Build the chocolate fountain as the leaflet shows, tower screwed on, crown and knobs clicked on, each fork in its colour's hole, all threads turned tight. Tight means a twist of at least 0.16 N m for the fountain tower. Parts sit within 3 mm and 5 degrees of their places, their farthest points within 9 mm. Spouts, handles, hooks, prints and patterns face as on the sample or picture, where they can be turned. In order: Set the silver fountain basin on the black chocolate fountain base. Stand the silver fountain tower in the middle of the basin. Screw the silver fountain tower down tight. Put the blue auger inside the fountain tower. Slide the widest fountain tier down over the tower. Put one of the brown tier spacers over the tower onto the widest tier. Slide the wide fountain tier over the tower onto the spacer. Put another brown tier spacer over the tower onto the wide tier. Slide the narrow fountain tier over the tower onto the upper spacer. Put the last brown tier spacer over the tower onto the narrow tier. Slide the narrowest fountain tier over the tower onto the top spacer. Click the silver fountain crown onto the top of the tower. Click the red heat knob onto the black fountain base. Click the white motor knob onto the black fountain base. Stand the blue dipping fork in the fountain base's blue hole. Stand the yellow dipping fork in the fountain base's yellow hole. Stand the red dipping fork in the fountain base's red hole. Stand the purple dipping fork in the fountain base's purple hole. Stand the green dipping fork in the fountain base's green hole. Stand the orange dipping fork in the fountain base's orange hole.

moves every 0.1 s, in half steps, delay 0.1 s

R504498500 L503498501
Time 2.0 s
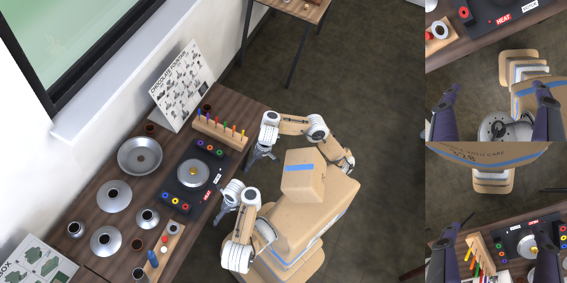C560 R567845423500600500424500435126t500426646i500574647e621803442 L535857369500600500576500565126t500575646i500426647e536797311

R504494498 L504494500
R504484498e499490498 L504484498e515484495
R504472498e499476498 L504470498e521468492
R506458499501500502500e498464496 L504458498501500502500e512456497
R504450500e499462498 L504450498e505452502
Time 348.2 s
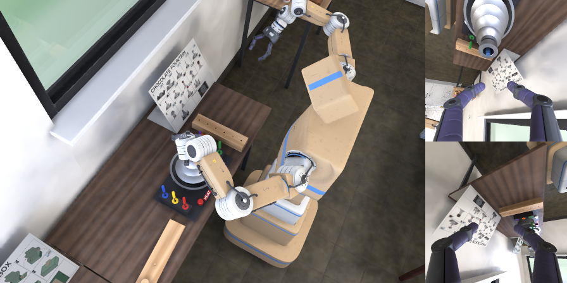C560 R569832569445577467552500415065t500459646i500541647e657785571 L489797423499577564400500498039t500528646i500472647e528760340

B522566499
B523570499
B523569498
B522568498
B521566499
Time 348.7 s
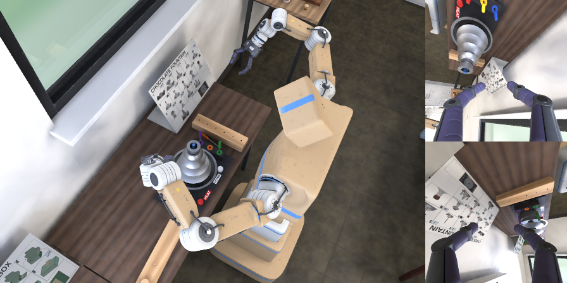C560 R544832545445577467552500414065t500459646i500541647e632785547 L462797399499577564400500499039t500528646i500472647e501760316

B520563499
B518555499
B517550499
B514542499
B511534499
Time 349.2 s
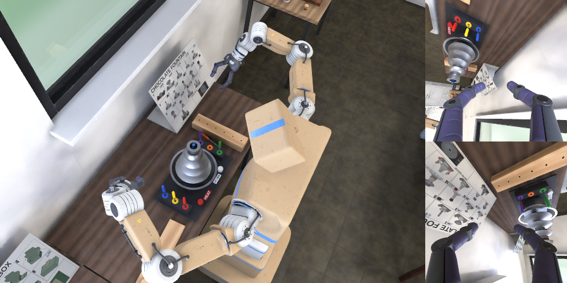C560 R520832523445577468551500414065t500459646i500541647e609785524 L438797377500577564400500499039t500528646i500472647e477760294

B508525499
B505516500
hold
hold
hold
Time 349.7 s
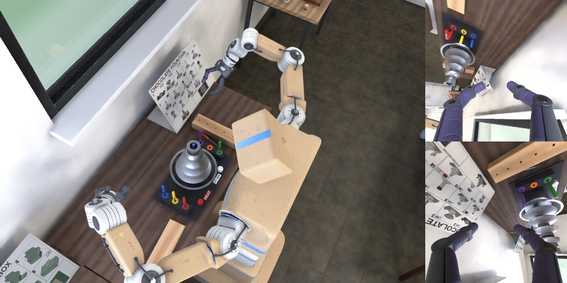C560 R512832515445577468551500414065t500459646i500541647e600785516 L429797369500577564400500499039t500528646i500472647e468760286

hold
hold
hold
hold
hold
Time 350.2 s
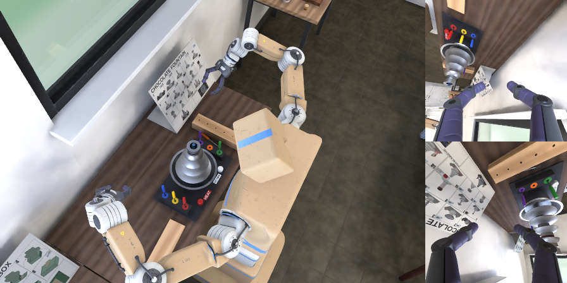C560 R512832515445577467551500414065t500459646i500541647e600785516 L430797369500577564400500499039t500528646i500472647e468760286

R503500496t500501500i500499500 L503500496
R507514488505496496500t500505500i500495500 L497518490
R511532477509490491500 L492540479
R515554462515484486500t500505500i500495500 L485566465
R521570450520480482500t500505500i500495500 L481584456
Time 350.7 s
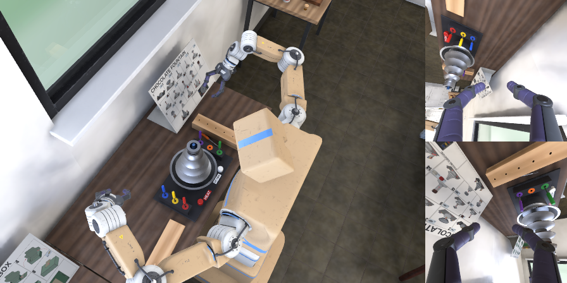C560 R513837512450580468555501416057t500463646i500537647e600786516 L429803367500577564400500499039t500528646i500472647e468762285

R524580444523478478500t500505500i500495500 L478596450
R526582443523478478500t500505500i500495500 L478596450
R525580446522480481500t500505500i500495500 L482584458500498500500
R525582446522478481500t500505500i500495500 L485570465
R525582446521478479500t500505500i500495500e439512498 L491548476
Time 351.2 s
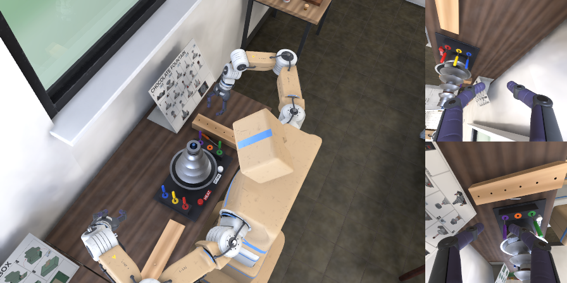C560 R519857500469592477569505428044t500470646i500531647e594790517 L423825356500577564400501499039t500528646i500472647e468775277

R523582447523478478500t500505500i500495500e432506493 L495526485
R525582446523478478500t500505500i500495500e419512488 L498510492
R524578449522480481500t500505500i500495500e416514483
R523572451520480482500t500505500i500495500e419516479
R519560460515484486500t500505500i500495500e426516476
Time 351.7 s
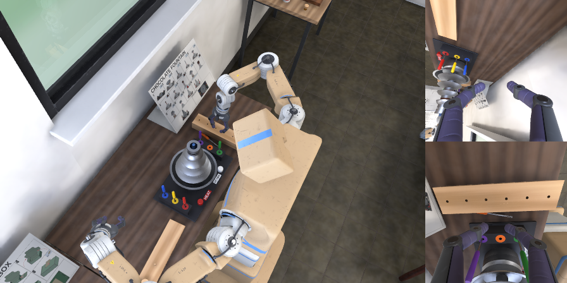C560 R526881485492599493583503445027t500478646i500523647e577793515 L421832353499577564400500499039t500528646i500472647e469778276

R515542471511488490500t500505500i500495500e446510479
R510524484506494495500t500505500i500495500e461500483
R506508495503498496500t500505500i500495500e480498492
R504500498t500505500i500495500
Rt500505500i500495500
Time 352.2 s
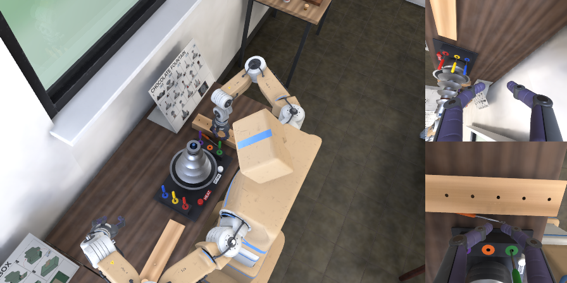C560 R528889480500600500587500451012t500486646i500515647e564795510 L421832353499577564400500499039t500528646i500472647e469778276

Rt500505500i500495500
Rt500505500i500495500
Rt500505500i500495500
Ri500495500
Rt500501500i500499500
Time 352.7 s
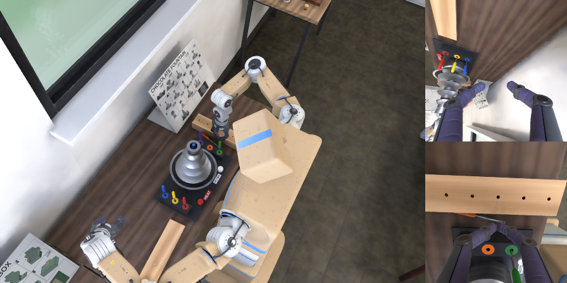C560 R528889480500600500587500451000t500494646i500509647e564795510 L421832353499577564400500499039t500528646i500472647e469778276

Rt500505498i500493497
Rt500508496i500488494
Rt500507497i500490496
Rt500504499i500494498
R504500503t500503499i500495498 L504496503
R504500505 L504496505
Rt500503498
Ri500495498
hold
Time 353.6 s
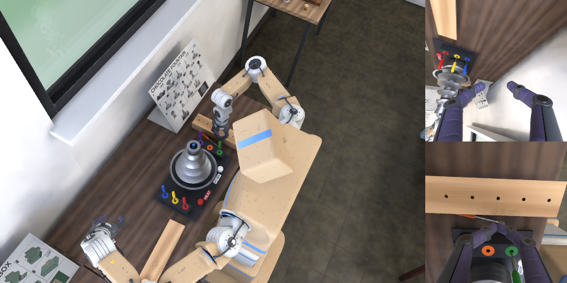C560 R528889481500600500587500451000t500495646i500508647e565795511 L421832353499577564400500499039t500528646i500472647e469778276

hold
R503508501t500503499
R503518501
R503530501i500496498
R503536501t500502498
R503536501
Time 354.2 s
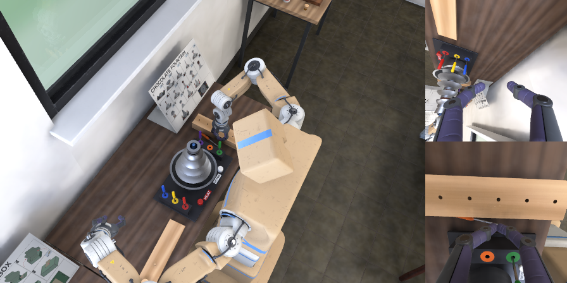C560 R528893481500600500587500451000t500495646i500508647e564797510 L421832353499577564400500499039t500528646i500472647e469778276

R503532501
R503526501
R504524500
R502520499
R503514501
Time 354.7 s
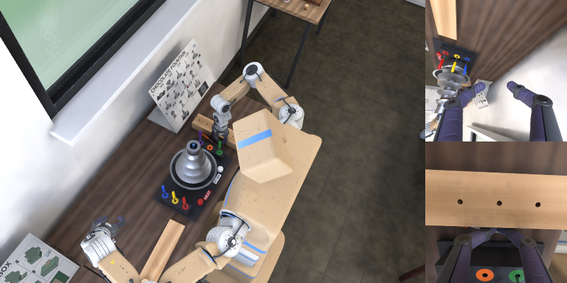C560 R528901481500600500587500451000t500494645i500507646e564803509 L421832353499577564400500499039t500528646i500472647e469778276

R503506501
hold
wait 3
R503500501
R503504501
R502506499
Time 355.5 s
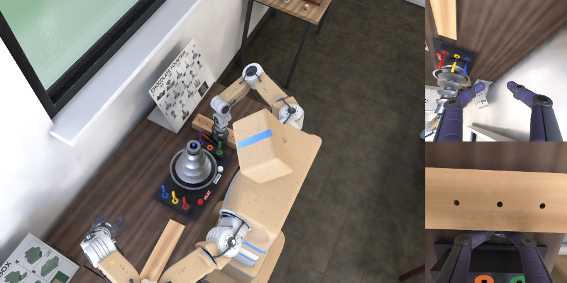C560 R528904481500600500587500451000t500494645i500507646e564804509 L421832353499577564400500499039t500528646i500472647e469778276

R502504499
R503504501
R503498501t500506498i500492497
Rt500509497i500488495
hold
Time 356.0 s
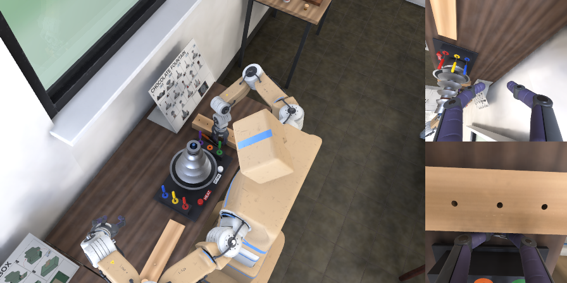C560 R528905481500600500587500451000t500494645i500507646e563805509 L421832353499577564400500499039t500528646i500472647e469778276

hold
Ri500487494
Rt500508496
R502498499t500505497i500491496
R502496499t500502499i500496499
R500496500
R498496501498498501500t500505497i500492496
R496498502498496501500t500509496i500487494
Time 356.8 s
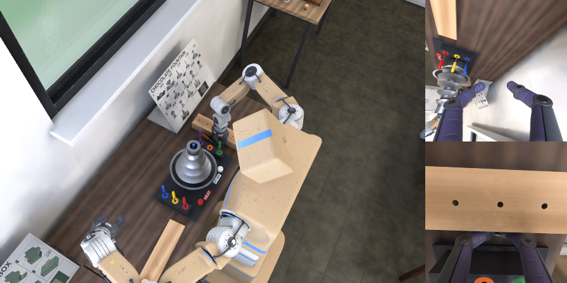C560 R528904481500600500587500451000t500495646i500508647e563805509 L421832353499577564400500499039t500528646i500472647e469778276

R494498501496496502500
R491498500496494502500
R490498503496494502500
R490498503495494504500t500509496i500487494
R491498500495496504500t500505498i500491497
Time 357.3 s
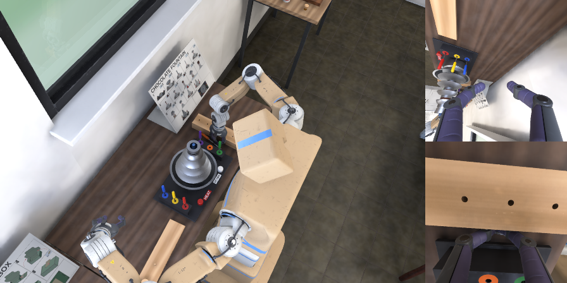C560 R525904481499600497590499455000t500495645i500507646e563804509 L421832353499577564400500499039t500528646i500472647e469778276

R492498502496496502500t500502499i500496498
R492498502496494502500i500496498
R489498501495494503500t500502499i500496498
R491498500495496503500
R492498502496496502500
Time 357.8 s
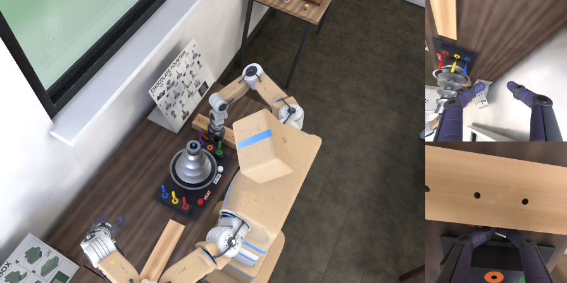C560 R522904481497600492591500460000t500495646i500508646e563804509 L421832353499577564400500499039t500528646i500472647e469778276

R492498502496494502500
R489498501495494503500
R489498501495496503500t500505497i500491496
R491498500496496502500t500508496i500487494
R492498502496494502500
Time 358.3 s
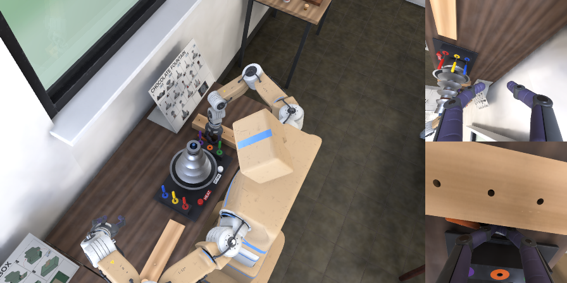C560 R519904481496599488593500464000t500495645i500507646e563805509 L421832353499577564400500499039t500528646i500472647e469778276

R490496503496494502500
R490496503496496502500t500508496
R490498503496498502500
R493498503t500509497i500487495
R493498503
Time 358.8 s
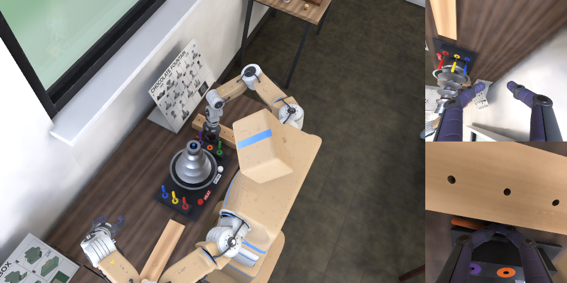C560 R516904482495599485594500467000t500495645i500507646e562805508 L421832353499577564400500499039t500528646i500472647e469778276

R492498506t500505498i500491497
R492498506t500502499i500496498
R492498506
R491498504t500502499
R492498506t500504498i500493497
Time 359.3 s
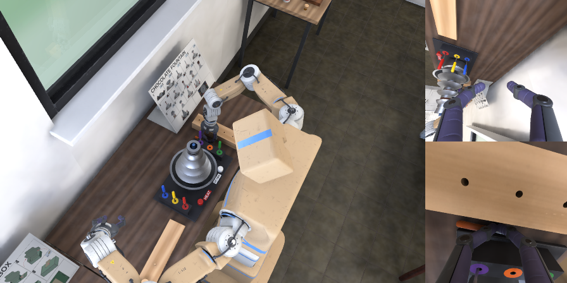C560 R513904483495599485594500467000t500495646i500508647e560805507 L421832353499577564400500499039t500528646i500472647e469778276

R492498506t500507496i500488494
R492498506t500508496i500486494
R493498503t500508496
R495498503
Rt500508496
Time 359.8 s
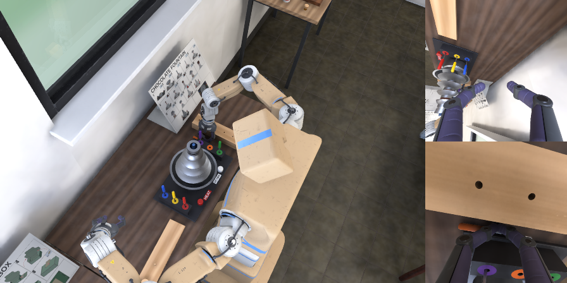C560 R511904484495599485594500467000t500496645i500507646e558805506 L421832353499577564400500499039t500528646i500472647e469778276

hold
R500498500i500487494
Rt500502499i500496498
Rt500501499
hold
Ri500496498
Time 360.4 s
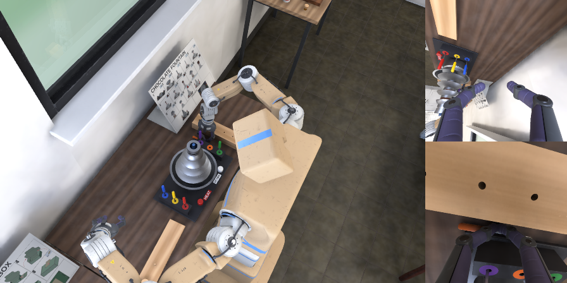C560 R510904485495599485594500467000t500495645i500508646e558805506 L421832353499577564400500499039t500528646i500472647e469778276

hold
Rt500501499
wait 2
Rt500504498i500492496
R500498500501498502500t500507497i500488495
R497498504t500504498i500493497
R494496505500496500500t500500499i500497499
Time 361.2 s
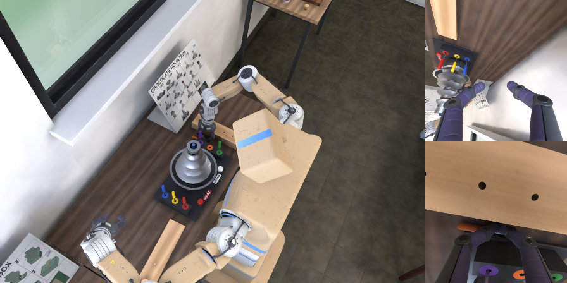C560 R510905485495599485594500467000t500495644i500507646e558805506 L421832353499577564400500499039t500528646i500472647e469778276

R492496506i500498499
R494498505500498500500
R494498505500496500500t500501500
R494498505
R492498506501496502500t500498501i500500501
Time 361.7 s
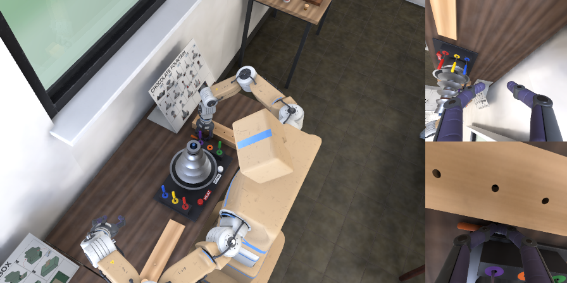C560 R508904486496599485595500470000t500494644i500508646e556804505 L421832353499577564400500499039t500528646i500472647e469778276

R492498506t500498501
R492498506500496500500i500499501
R492498506502496499500t500497500i500500499
R492498506t500501499i500494497
R493498503500496500500t500506497i500489494
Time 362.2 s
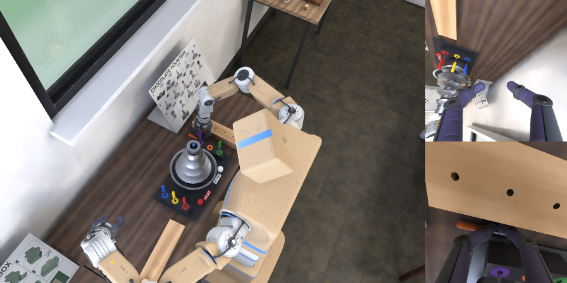C560 R505904488496599486596500473000t500493645i500508647e553804503 L421832353499577564400500499039t500528646i500472647e469778276

R493498503500496500500
R494498505501496502500t500499500i500499500
R492498506501498502500
R492498506500496500500
R491498504500494500500
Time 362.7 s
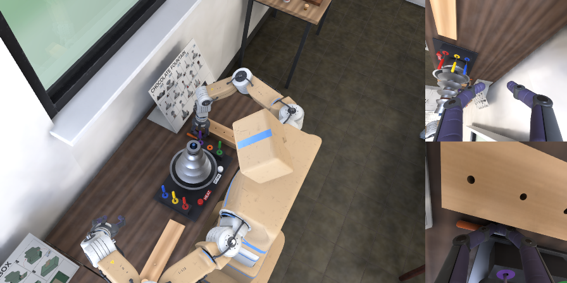C560 R503905489496599486597500476000t500493644i500507646e551804501 L421832353499577564400500499039t500528646i500472647e469778276

R493496503500492500500t500503499i500494497
R492496502500492500500t500506498i500490495
R490498503500490500500
R492498502501488502500t500502499i500495498
R493498503501488502500t500499500i500499500
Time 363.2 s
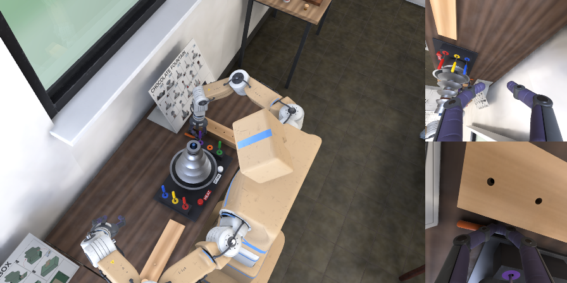C560 R500904490498599486598500482000t500494644i500506645e547804499 L421832353499577564400500499039t500528646i500472647e469778276

R493498503500486500500i500499500
R493498503500486500500
R492496502502486499500i500499499
R492496502502486499500
R492498502503488501500t500501500
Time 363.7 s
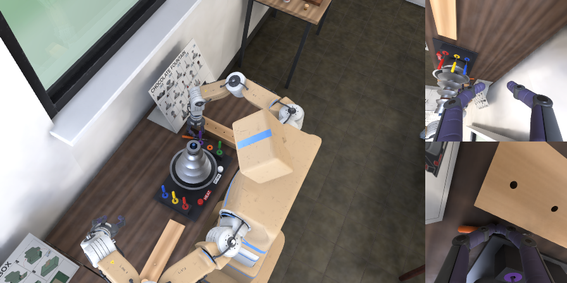C560 R497904491499599486600500494000t500492644i500507646e544804495 L421832353499577564400500499039t500528646i500472647e469778276

R492498502501488502500t500502500i500496499
R491498500503488501500t500506498i500491496
R493496499502490499500t500501500i500498500
R492496497503490501500
R493498499503490501500
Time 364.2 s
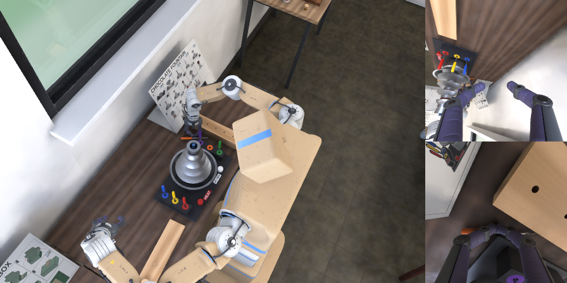C560 R494904491501599488600500505000t500493645i500506645e540804491 L421832353499577564400500499039t500528646i500472647e469778276

R492498497503490501500i500498499
R494498496500492500500
R494498496501490502500
R496498497503492501500
R499496498i500497499
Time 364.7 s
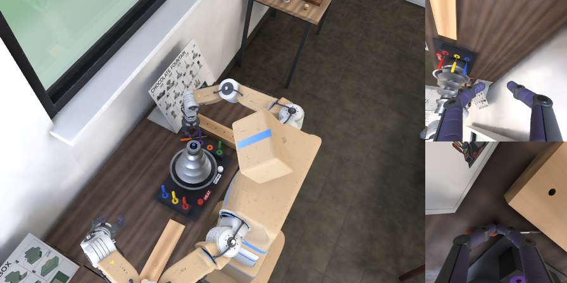C560 R492904491502599489599500513000t500493645i500507646e537805487 L421832353499577564400500499039t500528646i500472647e469778276

R502496499500500500500t500504498i500493497
Rt500507497i500489495
Rt500508497i500489495
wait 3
Rt500501500i500498499
Rt500500499
R506498499t500500499i500498499
hold
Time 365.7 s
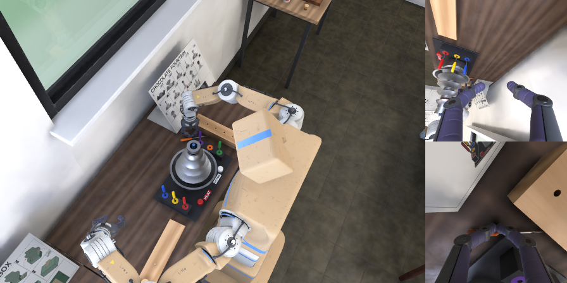C560 R491904490502599490599500516000t500493645i500506646e536805486 L421832353499577564400500499039t500528646i500472647e469778276

R506496499
Rt500502500
hold
hold
R504498500
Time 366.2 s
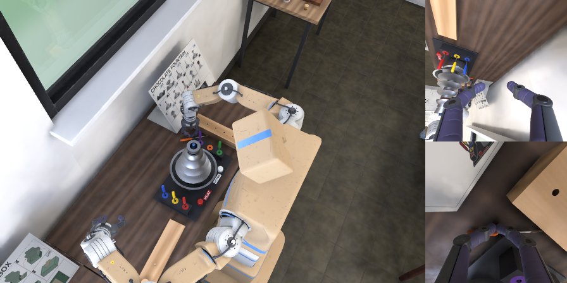C560 R491904490502599490599500516000t500493645i500507646e536804487 L421832353499577564400500499039t500528646i500472647e469778276

hold
R501498497500498500500
R496496497503496501500t500502499i500497499
R494496496503494501500
R493496495503494501500
R494498492500494500500
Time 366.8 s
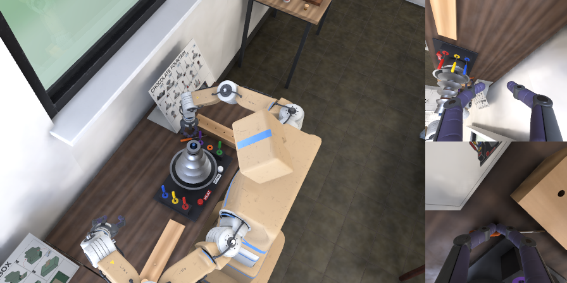C560 R490904490502600491598500519000t500493645i500507646e535804485 L421832353499577564400500499039t500528646i500472647e469778276

R495498494500496500500
R493498495
R493496495
R496496495
R501498497
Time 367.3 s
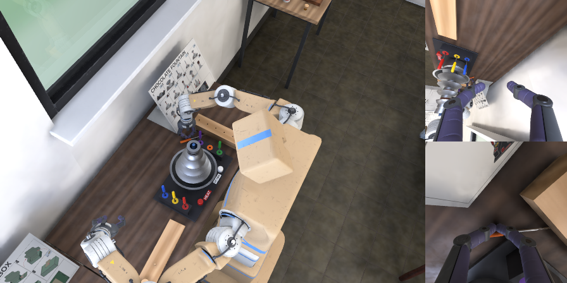C560 R487904488502600491598500521000t500493645i500507646e532806481 L421832353499577564400500499039t500528646i500472647e469778276

R504498498
hold
hold
hold
hold
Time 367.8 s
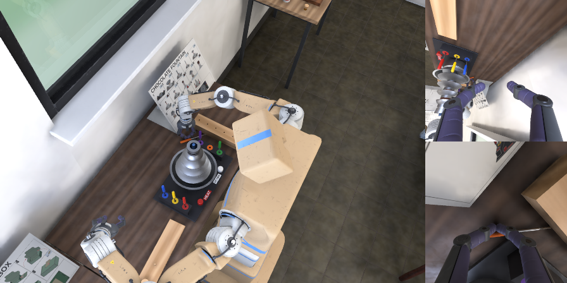C560 R486904488502600491598500521000t500493645i500507646e532806480 L421832353499577564400500499039t500528646i500472647e469778276

hold
hold
R504484503500504500500
R504470505500512500500
R504456503502522499500
R507448501502530499500
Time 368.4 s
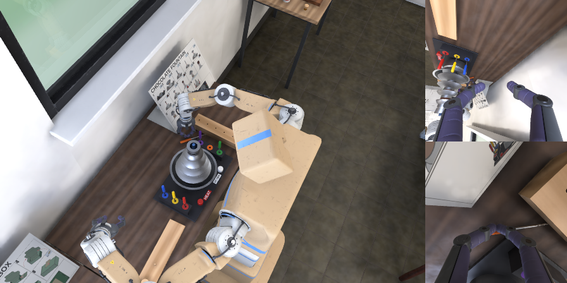C560 R486901489502600492599500515000t500493645i500507646e532804481 L421832353500577564400500499039t500528646i500472647e469778276

R505444497502534499500
R502444495502536499500
R500450491502538499500
R499460489502538499500
R499468489501540497500
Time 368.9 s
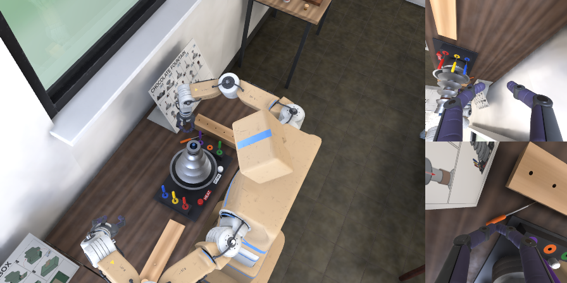C560 R485888488500600494599499483000t500493645i500507646e535796487 L421832353500577564400500499039t500528646i500472647e469778276

R497474488501540497500
R494480487502538499500
R496486487504538498500
R497492488504538498500
R497496490502538499500
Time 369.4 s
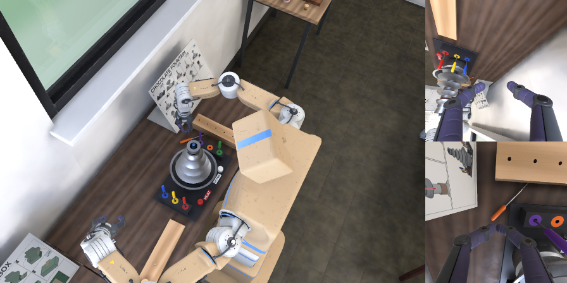C560 R483883485499600496587499451000t500493645i500507646e534794487 L421832353499577564400500499039t500528646i500472647e469778276

R499498494502538499500
R501498493502538499500e494496487
R501498493502538499500
R502498495502538499500
R503498496502538499500e492498488
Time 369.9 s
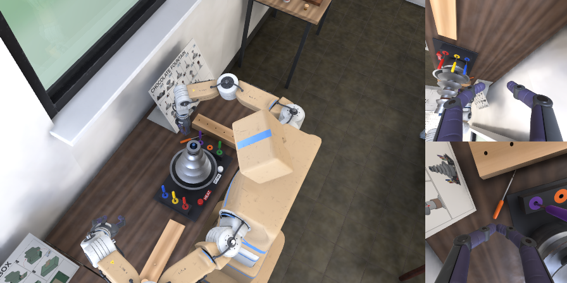C560 R482883483499600498565499424000t500493645i500507646e533794485 L421832353499577564400500499039t500528646i500472647e469778276

R504498498502538499500
R502496499502532499500
R504498500502524499500
R504498500502518499500
R504498500500512500500e491494491
